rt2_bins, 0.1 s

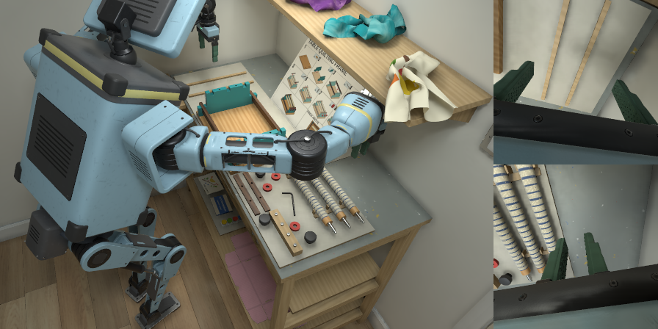R 571 -535 147, 0 0 -100, 94 -34 0, 24. L 624 216 171, 0 0 -100, 29 96 0, 110. Base. Camera -343 -871 992, 53 46 -71, 68 -73 3

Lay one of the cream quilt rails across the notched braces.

0 128 128 128 128 128 128 198 128 128 128 128 128 128 1 120 139 125
